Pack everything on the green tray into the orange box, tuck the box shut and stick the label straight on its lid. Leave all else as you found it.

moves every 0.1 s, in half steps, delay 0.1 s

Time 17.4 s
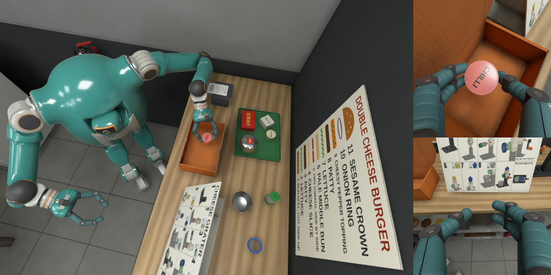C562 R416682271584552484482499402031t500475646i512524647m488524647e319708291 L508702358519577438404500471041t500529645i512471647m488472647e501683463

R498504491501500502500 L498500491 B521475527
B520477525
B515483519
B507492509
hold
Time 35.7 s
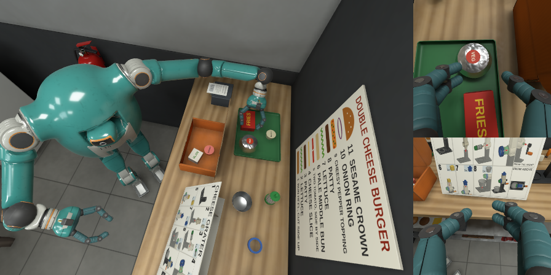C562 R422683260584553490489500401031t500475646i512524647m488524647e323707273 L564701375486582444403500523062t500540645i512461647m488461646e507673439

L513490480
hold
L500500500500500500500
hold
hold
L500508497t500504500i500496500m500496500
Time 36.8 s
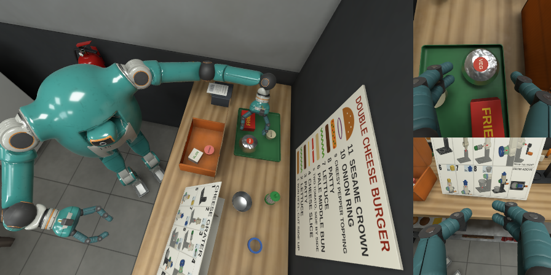C562 R422683260584553490489500401031t500475646i512524647m488524647e323708273 L566705370487583446403500522104t500562646i512440647m488441647e508675435

L499534488
L497532490
L499530488t500499500
L500530490
L498528491
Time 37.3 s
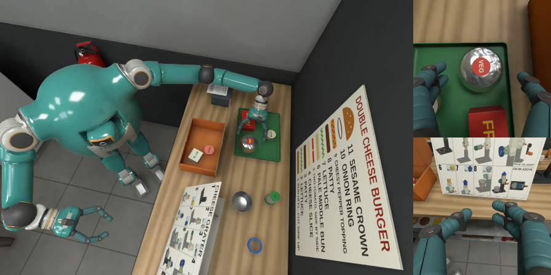C562 R422683260584553490489500401031t500475646i512524647m488524647e323708273 L565713368487583445403500522112t500565646i512436647m488437647e508678433

L498524491
L498522491t500501500
L498522491
L497520492
L497520492
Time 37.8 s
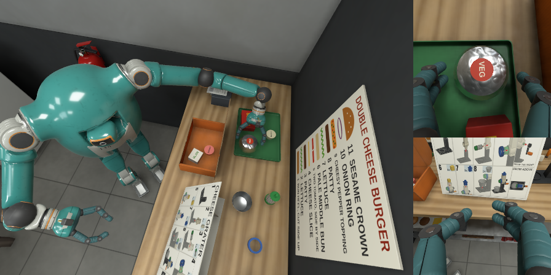C562 R422683260584553490489500401031t500475646i512524647m488524647e323708273 L565721365487583445403500522112t500565646i512436647m488437647e507682432

L498518494
L500518493
L498514494
L499512496
hold
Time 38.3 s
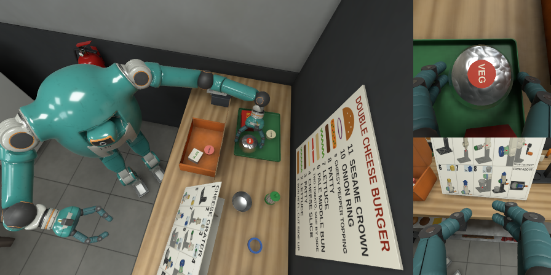C562 R422683260584553490489500401031t500475646i512524647m488524647e323708273 L564725363487583445403500522112t500566646i512436647m488437647e506684431

hold
hold
Lt500494500i500504500m500505500
hold
Li500504500m500505500
Lt500501500i500504500m500505500
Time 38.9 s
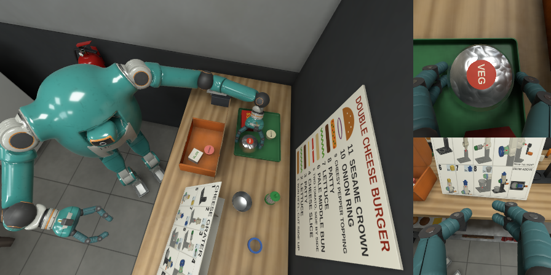C562 R422683260584553490489500401031t500475646i512524647m488524647e323708273 L564725363487583445403500522105t500562645i512440647m488441647e506684430

Lt500502500i500504500m500505500
Li500504500m500501500
Li500504500m500499500
Li500505500
hold
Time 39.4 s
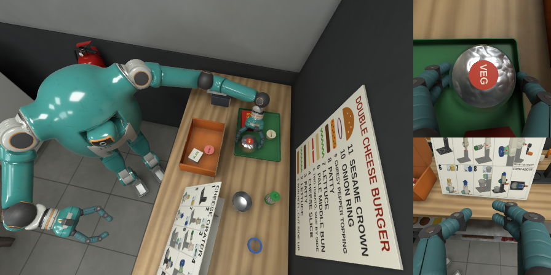C562 R422683260584553490489500401031t500475646i512524647m488524647e323708273 L565725363487583445403500522103t500564645i512445647m488443647e506684430

Lt500495500i500501500m500502500
Lt500491501i500503501m500506501
Lt500487502i500506501m500509501
Lt500487502i500508501m500509501
Lt500486501i500509500m500508500
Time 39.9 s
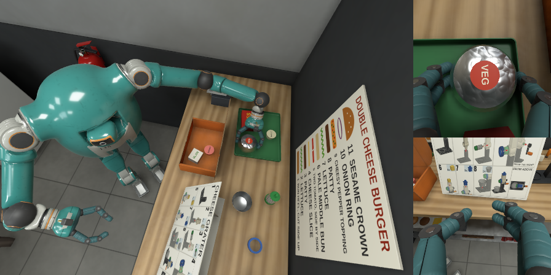C562 R422683260584553490489500401031t500475646i512524647m488524647e323708273 L564725363487583445403500522095t500560646i512447647m488447647e506684430

L502490499i500509500m500508500
L502470499
L498448514500498500500m500508500
L495436542500496500500i500509500
L490436569500492500500
L487442588502492499500
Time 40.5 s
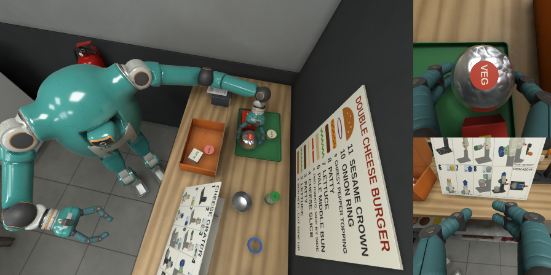C562 R422683260584553491489500401031t500475646i512524647m488524647e323707273 L564715369489583445402500520092t500557646i512448647m488448647e505679439

L483450596502492499500
L480452599500492500500
L476456597501494502500
L469460594501496502500
L457464591503500500500
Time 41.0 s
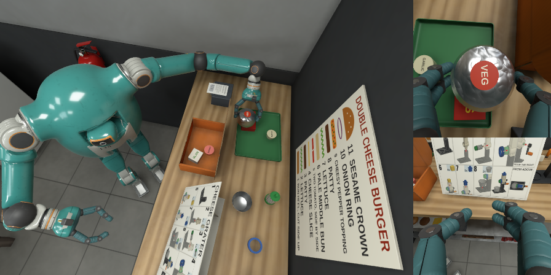C562 R422683260584553491489500401031t500475646i512524647m488524647e323708273 L559702394493584446401500513092t500557646i512448647m488448647e496673458

L444472588503506500500
L430480577503512500500e447498559
L416488562501516502500e441494561
L405494538501516502500e435486563
L396502509503512500500e433502554
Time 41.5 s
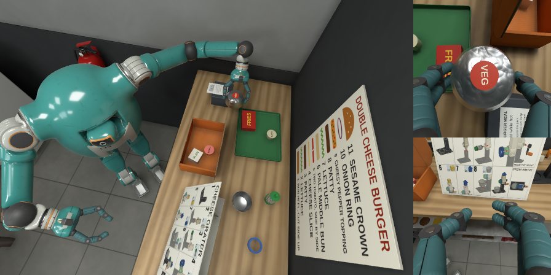C562 R422683260584553491489500401031t500475646i512524647m488524647e323708274 L540696415489585448402500521092t500557646i512448647m488448647e480672475

L399506480502508499500e444520538
L404512458500506500500e453524521
L417516438501504502500
L432514421501506502500
L449512408501508502500
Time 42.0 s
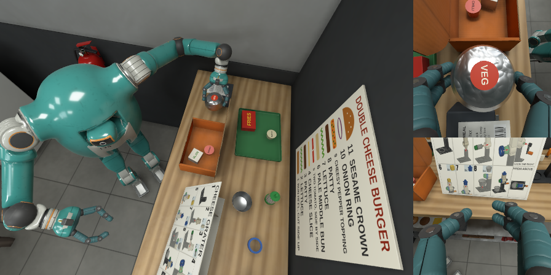C562 R422683260584553491489500401031t500475646i512524647m488524647e323708274 L517699407487586450404500527092t500557646i512448647m488448647e471676481

L465512398500510500500
L474512394502510499500e561496458
L483510399502510499500e566486451
L490506412500510500500
L497504437500508500500
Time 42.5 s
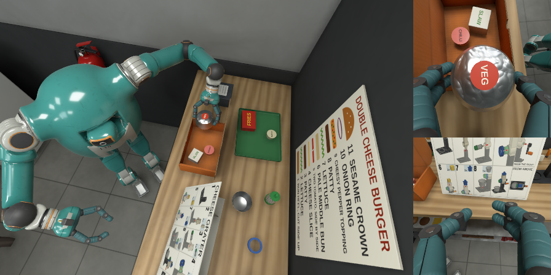C562 R422683260584553490489500401031t500475646i512524647m488524647e323707273 L506703379482587454407500536092t500557646i512448647m488448647e487672470

L501502462
L501500484
hold
hold
L500518500496500501500
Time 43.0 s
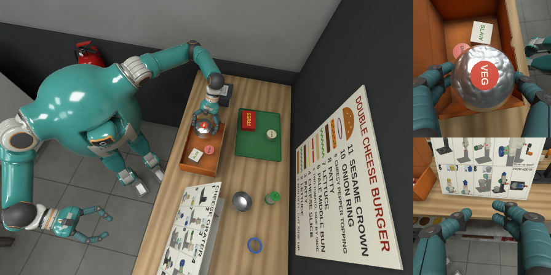C562 R422683260584553490489500401031t500475646i512524647m488524647e323708273 L506703372481587454408500538092t500557646i512448647m488448647e490669467

L500538500494500502500
L500552500494500502500
L500556500494500502500
L498556501
L500552503
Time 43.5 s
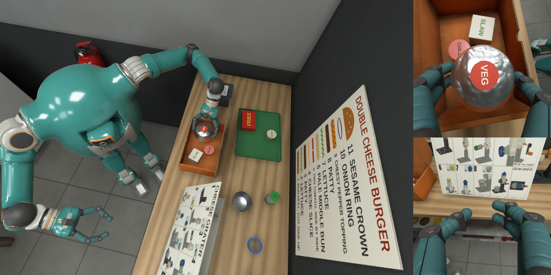C562 R422683260584553490489500401031t500475646i512524647m488524647e323708273 L506715372479584450408500538092t500557646i512448647m488448647e486677468

L500544500
L500538500
L500528500
L500516500
L500506500
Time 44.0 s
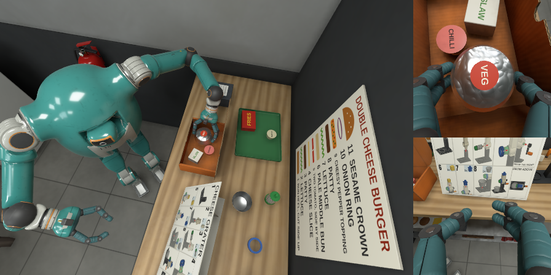C562 R422683260584553490489500401031t500475646i512524647m488524647e323708273 L506725372479584450408500538092t500557646i512448647m488448647e485681468

hold
hold
L500500500t500492500i500507500m500506500
Lt500497500i500502500m500502500
Lt500501500i500499500m500499500
Lt500502500i500498500m500498500
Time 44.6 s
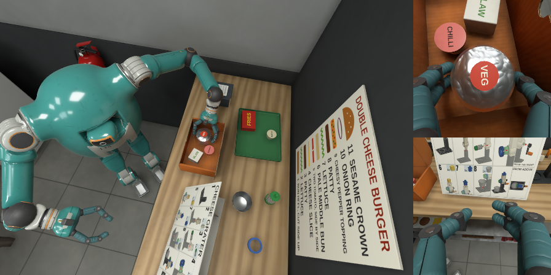C562 R422683260584553490489500401031t500475646i512524647m488524647e323708273 L506726372479584450408500538094t500558646i512447647m488447647e485681468

Lt500503500i500497500m500497500
Lt500504500i500496500m500496500
Lt500507500i500491500m500492500
Lt500504500i500493500
Lt500501500
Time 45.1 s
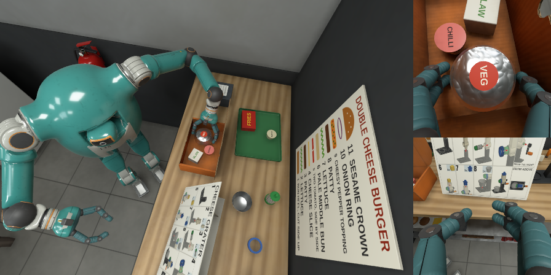C562 R422683260584553490489500401031t500475646i512524647m488524647e323708273 L506726372479584450408500538109t500565646i512439647m488439647e485681468

hold
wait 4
L500496500
L501476502
L501452504
L502426506
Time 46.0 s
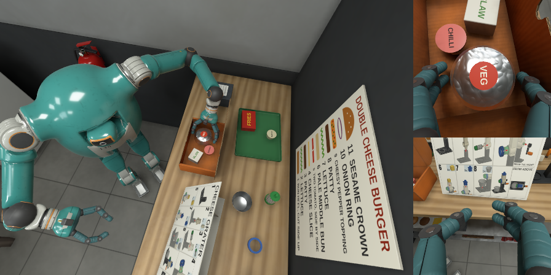C562 R422683260584553490489500401031t500475646i512524647m488524647e323708273 L506722372479584450408500538109t500564646i512438647m488438647e485679469

L503412513500498500500
L501422540495492496500
L501442570491482492500
L504466593490476487500
L510486601489474486500
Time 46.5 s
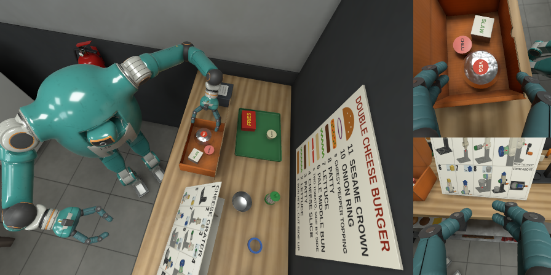C562 R422683260584553491489500401031t500475646i512524647m488524647e323708273 L507703383488583445405506530109t500564646i512438647m488438647e474679478

L526508593489472486500
L545524584489470486500
L566532563490470487500
L580534542491472492500
L593528519493470498500
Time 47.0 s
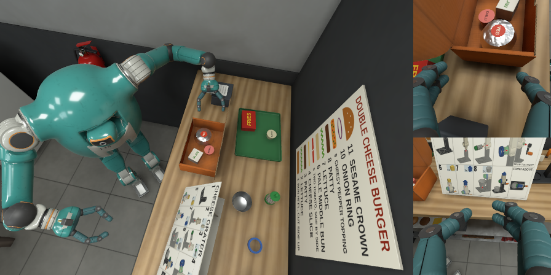C562 R422683260584553491489500401031t500475646i512524647m488524647e323708273 L519707404514576437402520502109t500564646i512438647m488438647e455690483

L598522505496470501500
L601514493497470502500
L602510485497470502500
L600502476496470505500
L598494470496470508500
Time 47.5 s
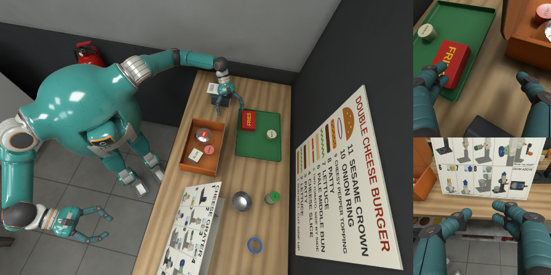C562 R422683260584553490489500401031t500475646i512524647m488524647e323708273 L543712404528574439404518477109t500564646i512438647m488438647e466691477

L596488464497470510500
L593484461497468510500
L591480458497468510500
L590478456497470510500
L584476455496470508500
